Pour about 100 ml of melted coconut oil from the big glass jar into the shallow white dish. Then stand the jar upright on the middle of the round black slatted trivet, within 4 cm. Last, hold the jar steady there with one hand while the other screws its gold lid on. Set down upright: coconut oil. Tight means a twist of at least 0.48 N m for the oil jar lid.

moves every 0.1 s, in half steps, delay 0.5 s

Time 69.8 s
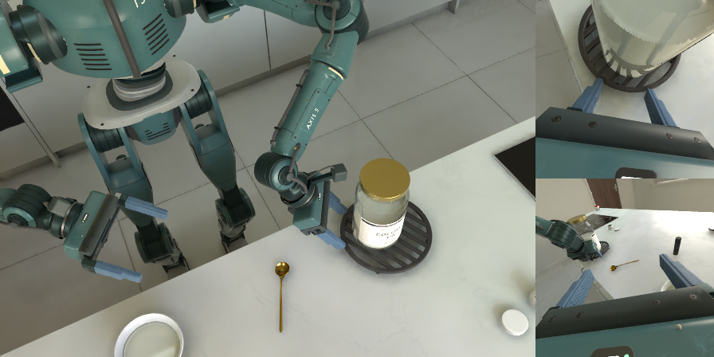C554 R437683351594526478477500403110e312671380 L520724380555583493488499401070e520646445

L546506499
L547506497
L545506497
L544506499
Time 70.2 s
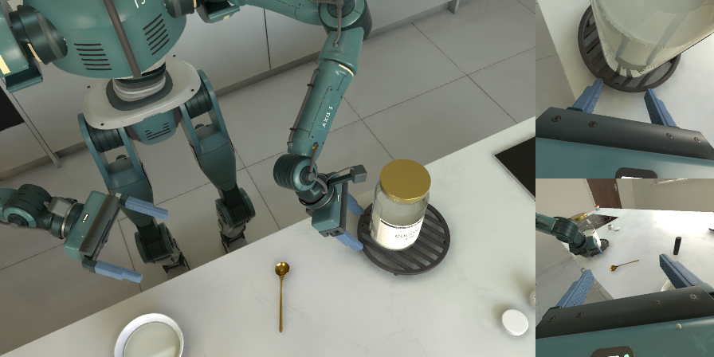C554 R436683351594526478477500403110e312671380 L528724379555583493488499401070e522647447

L546506499e504502502
L546506499
L544506499
L542508499
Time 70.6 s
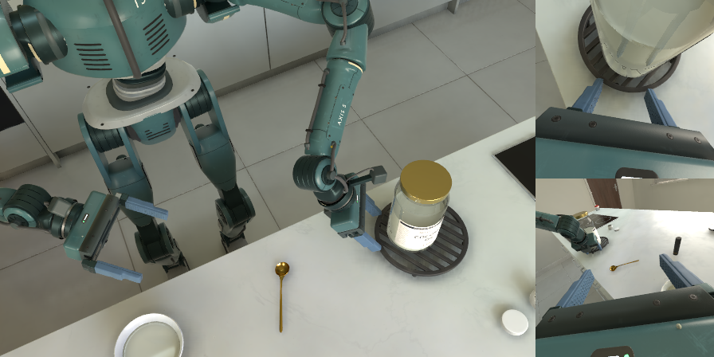C554 R437683351594526478477500403110e312671380 L537724378555583493488499401070e523648448

L538508500
L530506501
L518500502
L506488503
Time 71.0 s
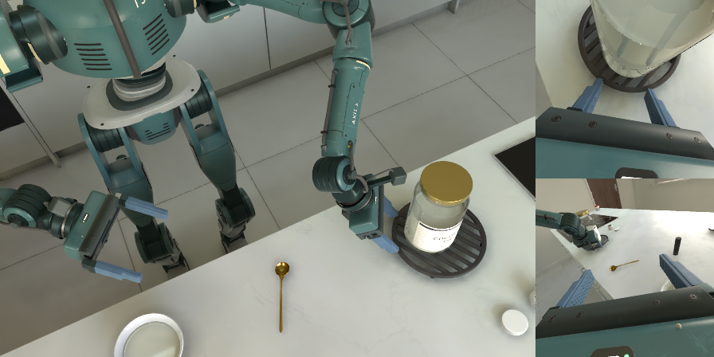C554 R436683351594526478477500403110e312671380 L545724377555583493488499401070e523648449

L492466503
L474444501e503464508
L466428502e503456510
L463422504e503456512
